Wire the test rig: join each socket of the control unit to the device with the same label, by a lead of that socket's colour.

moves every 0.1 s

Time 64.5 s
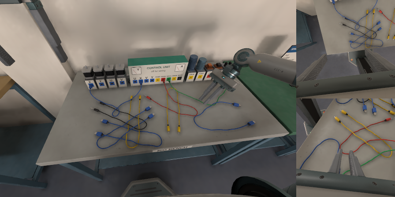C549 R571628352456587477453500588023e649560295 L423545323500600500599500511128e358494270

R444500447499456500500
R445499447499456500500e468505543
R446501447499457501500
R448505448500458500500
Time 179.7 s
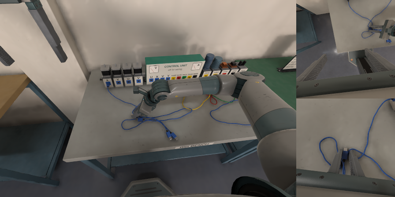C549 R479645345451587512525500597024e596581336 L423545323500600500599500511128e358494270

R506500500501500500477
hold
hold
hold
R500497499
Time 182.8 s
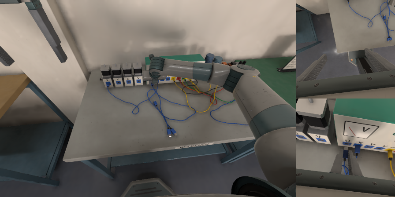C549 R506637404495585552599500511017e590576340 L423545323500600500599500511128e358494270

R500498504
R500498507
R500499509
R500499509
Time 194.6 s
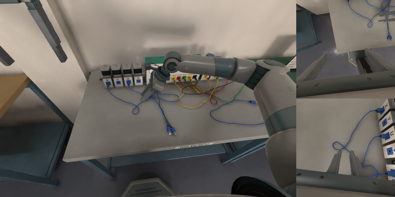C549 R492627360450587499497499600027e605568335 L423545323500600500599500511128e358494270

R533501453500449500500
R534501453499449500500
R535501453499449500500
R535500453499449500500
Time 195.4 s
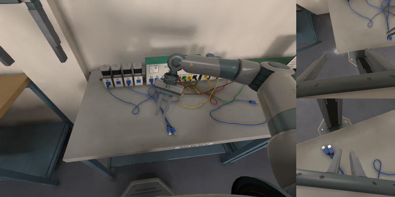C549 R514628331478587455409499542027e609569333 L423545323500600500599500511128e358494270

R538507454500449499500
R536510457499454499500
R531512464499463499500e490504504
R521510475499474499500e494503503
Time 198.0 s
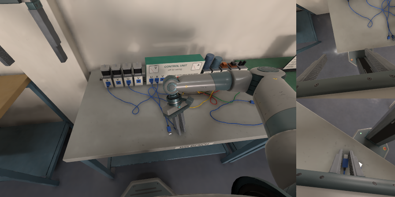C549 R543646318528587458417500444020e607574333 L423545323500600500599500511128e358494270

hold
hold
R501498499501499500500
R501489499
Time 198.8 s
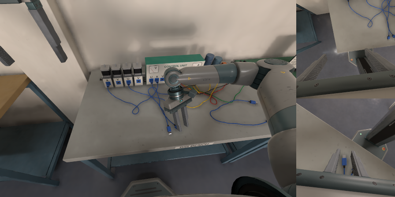C549 R541635319526587458415500448051e607567334 L423545323500600500599500511128e358494270

R457484507500533500540e487495507
R456494507499533500521e488501506
R464498506499527500500e489501505
R478499503500516501500
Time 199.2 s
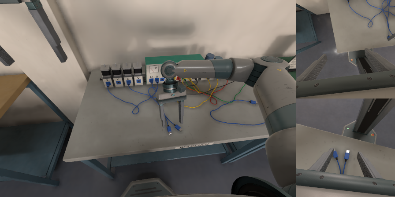C549 R528633322510587451402501480080e604566336 L423545323500600500599500511128e358494270

R490499500500508501500
R497499499
hold
hold
hold
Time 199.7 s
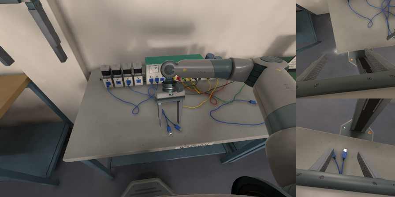C549 R526633322507587451401500485080e603566336 L423545323500600500599500511128e358494270

R501509499500501500460
R501518500500502500460
R502526500500502500460
R502528500501502500488
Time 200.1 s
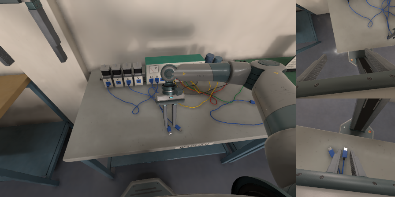C549 R526637322507586450401500486029e604569336 L423545323500600500599500511128e358494270

R501526499
R500523499
R500514499
R500507499500500500473
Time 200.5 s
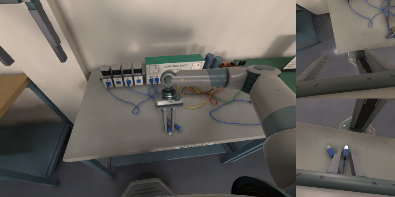C549 R526646322506587451401500487017e603573335 L423545323500600500599500511128e358494270

hold
hold
hold
R501498499
R501487499
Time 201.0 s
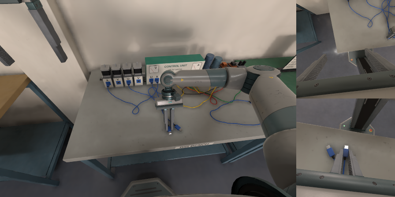C549 R526646322506587450401500487017e603574335 L423545323500600500599500511128e358494270

R499473499501501500500
R492458500500505500500e499476505
R482451500500511500500
R463457501500523500500
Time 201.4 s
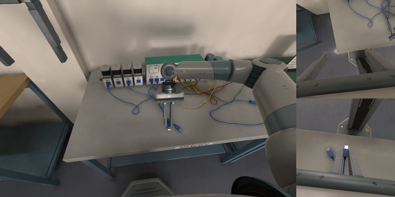C549 R523633323502587451400500495017e604567336 L423545323500600500599500511128e358494270

R445469502500534500500
R432480503499542501500
R427486506499546501500e482498508
R428490511500549501500e484497507
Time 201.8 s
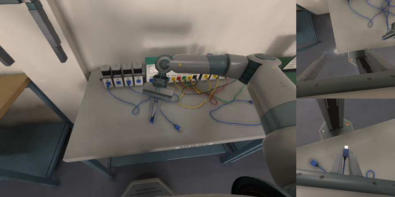C549 R500626324480587455409501542017e598564339 L423545323500600500599500511128e358494270

R432492518500550501500e483495507
R438495527501551502500e487496505
R443498534501552502500e485494506
R448499538501552502500e484495506
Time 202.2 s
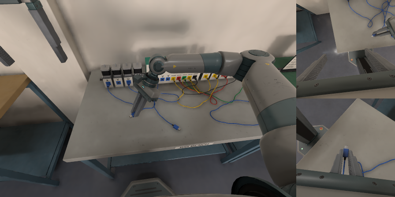C549 R479624334458587474449500586017e593562341 L423545323500600500599500511128e358494270

R452500541501552501500
R454500543501551501500
R455501543501551501500
R459502545501551501500
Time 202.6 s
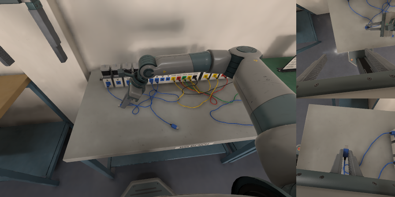C549 R465625346451587499498501600017e583560344 L423545323500600500599500511128e358494270

R464502547501552501500
R471504551501552501500
R477505553502552501500
R484506556502552500500e446507503
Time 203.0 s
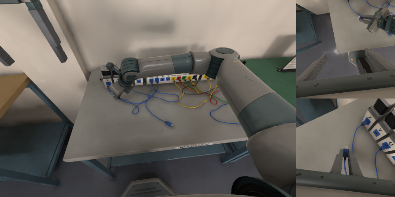C549 R454626363459587526555501583017e567563347 L423545323500600500599500511128e358494270

R488507557502552500500
R492507557502551500500
R493509556502549500500
R495513551502541500500
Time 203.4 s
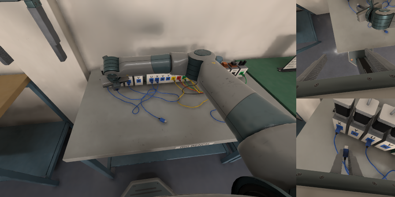C549 R450629385484587547595501532017e548565347 L423545323500600500599500511128e359494270

R497518544502530500500
R499520534501518500500
R500520525
R501514515
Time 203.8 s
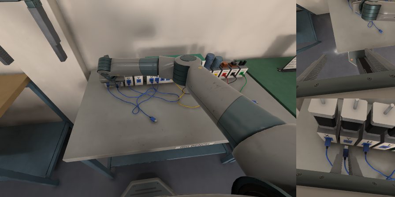C549 R449636396494587549599500511017e536569344 L423545323500600500599500511128e359493270

hold
hold
R502499500
hold
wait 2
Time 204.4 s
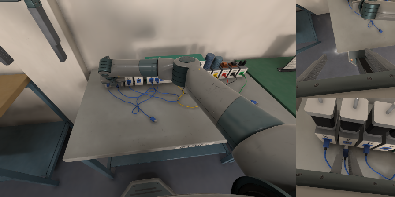C549 R449637397494587550599500511017e536570344 L423545323500600500599500511128e359493270

R502499501506501500500
R502500502511502501500
R502500504511501501500
R501499505
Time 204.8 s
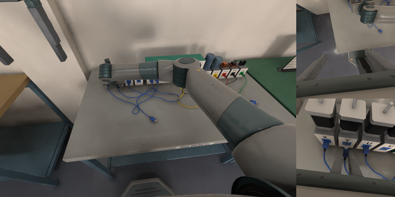C549 R449637399494581558600500510017e536571344 L423545323500600500599500511128e359493270

R500498507
R500498508
R499498511
R499498514
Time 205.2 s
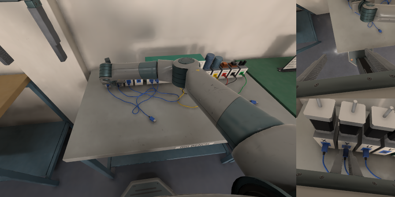C549 R449637402494581558600500510017e536571344 L423545323500600500599500511128e359494270

R499498517
R499498519
R500498517
R500498514
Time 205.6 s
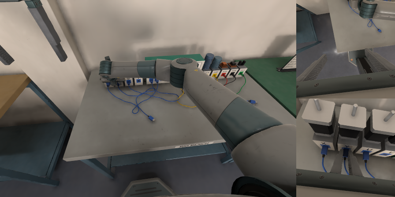C548 R448637405495582557599499510017e533571345 L423544323500600500599500511128e359494272

R501498506
R502499499
R502499497
hold
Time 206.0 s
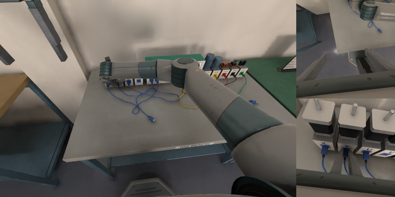C549 R449637403494581558599500510017e535571344 L423545323500600500599500511128e359494270

hold
hold
hold
hold
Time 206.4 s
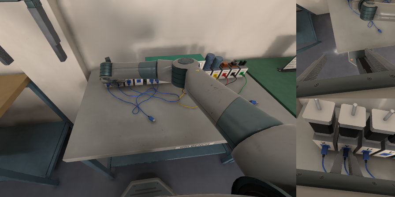C549 R449637403494581559599500510017e535571344 L423545323500600500599500511128e359493270

R502498498500501500510
hold
hold
R501499499
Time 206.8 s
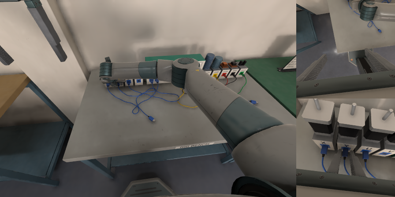C549 R449637403494581559600500510027e535571344 L423545323500600500599500511128e359493270

R501493496498500500500
R502483490495500500500
R504474483493494499500
R509471476493483498500e527478508
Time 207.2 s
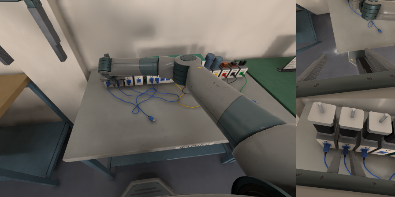C549 R449632399493584554599500513027e536568344 L423545323500600500599500511128e359493270

R514477472494471498500
R518485472496461499500
R520494472497455499500
R521498473499451499500
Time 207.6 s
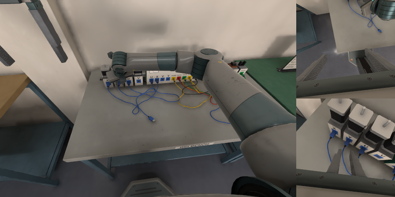C549 R454628391476586544588499548027e554564347 L423545323500600500599500511128e359494270

R520499472499450500500
R520499471499449500500
R521499471499449500500
R522499472500450501500
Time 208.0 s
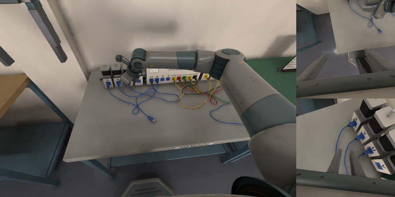C549 R461628381455587520539499592027e572564346 L423545323500600500599500511128e358494270

R522499473499451501500
R522499473499452501500
R522499472499451500500
R524499472500451500500
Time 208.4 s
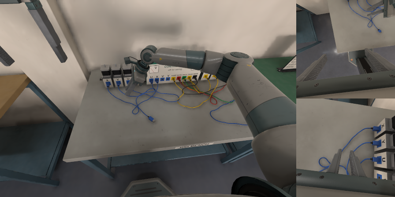C549 R469628372452587492484500599027e580566345 L423545323500600500599500511128e358494270

R525499471500450500500
R525499471500449500500
R526500471499449500500
R527499472499449500500
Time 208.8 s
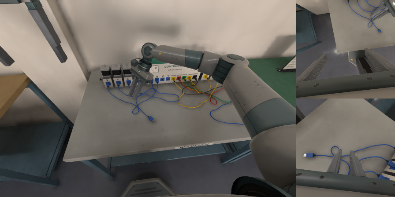C549 R476628364462587469437500578027e577568345 L423545323500600500599500511128e358494270

R527500472499449500500
R528499473500449500500
R528499473500449500500
R529499475500450499500e474491504
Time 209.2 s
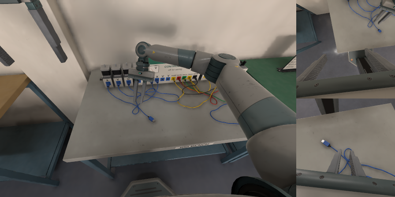C549 R486628353489587451402500521027e570568346 L423545323500600500599500511128e358494270

R529500475500450499500e475490504
R529501476500450499500e478481504
R529504475500449500540e481471504
R530507474500450500540e485469503
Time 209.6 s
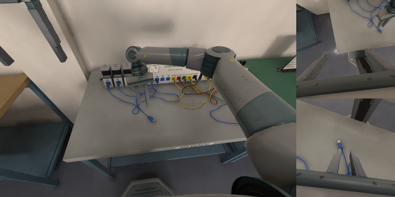C549 R494629346515587453405500470028e564562347 L423545323500600500599500511128e358494270

R529509475500453500540e488478502
R525509479500462499521e491487501
R519507485500472499500e492490501
R511503491 Le501501502
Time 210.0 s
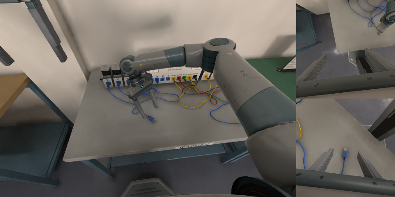C549 R503632339537587467431501427080e561554348 L423545323500600500599500511128e359493270

R505501496499493500500
hold
hold
hold
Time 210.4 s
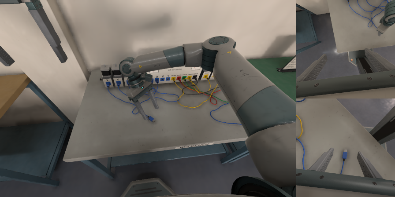C549 R504633338538586467434500425080e560554348 L423545323500600500599500511128e359494270

R501499499
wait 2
R501508499501501500460
R500517500501502500460
R500526500500502500460
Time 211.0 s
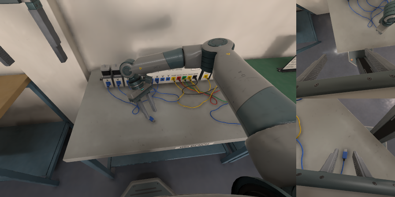C549 R504635338538587467433501426048e560555348 L423545323500600500599500511128e359494270

R500528500500502501484
R500526499
R501522499
R501514499
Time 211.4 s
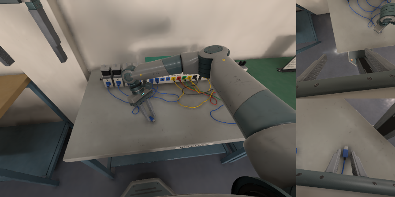C549 R503645338537587466432500427032e559561347 L423545323500600500599500511128e359494270

R501507499500500500468
hold
hold
hold
R501498500
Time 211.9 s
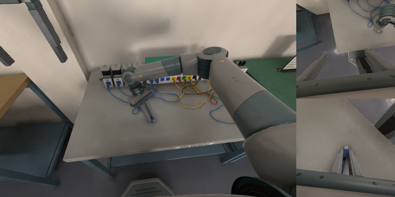C549 R503646338537586466432500427017e559563348 L423545323500600500599500511128e359494270

R501487500
R501472499
R501455499501501500500
R501445499500504500500
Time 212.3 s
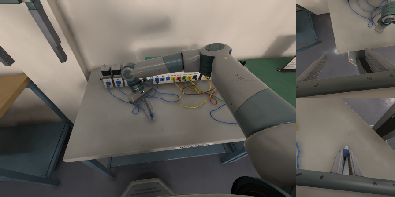C549 R503639338536587466432500427017e560558348 L423545323500600500599500511128e359494270

R501439503500515500500
R500440507499527500500e522467498
R500445511499539500500
R500453513499546500500
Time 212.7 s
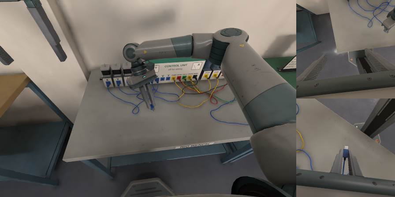C549 R503618341526587458415500447017e567546347 L423544323501600500599499511128e359493270

R500462513500549500500
R500470513500550501500e545488492
R501478512500551501500e547488490
R502483512500551501500
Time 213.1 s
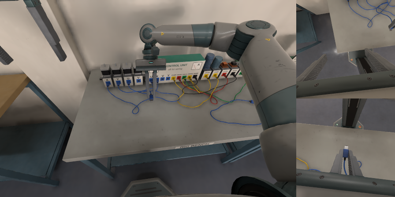C549 R503607345499587451400500503017e582541344 L423545323500600500599500511128e358494270

R503489512500551500500
R503492512500551501500
R504494513500551501500
R504496513500551501500e548493478
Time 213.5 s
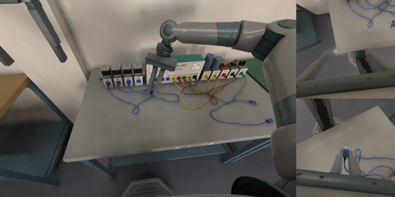C549 R503605350471587461419500559017e599539338 L423545323500600500599500511128e358494270

R505497513500551501500e545488476
R506498513499551501500e540486476
R507498514500551501500e533482477
R509499516500551500500
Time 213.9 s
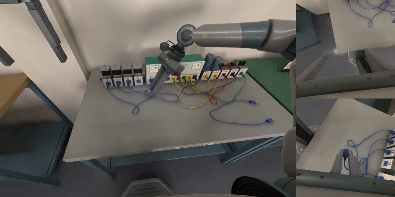C549 R505604355453587484467499595017e614534330 L423545323500600500599500511128e358494270

R511500517500549500500
R513502518500547501500e513473484
R516504519500545501500e506474488
R519505520500545501500e504484492
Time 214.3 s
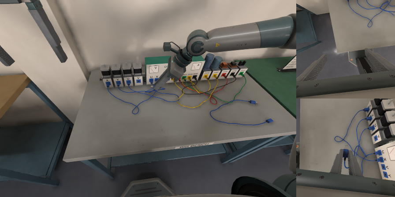C549 R508605361451587509517499599017e619526324 L423545323500600500599500511128e358494270

R523508523499546500500e506507498
R528511528500548500500e505517502
R533515534500550500500e500518506
R537519539501551500500e493516510
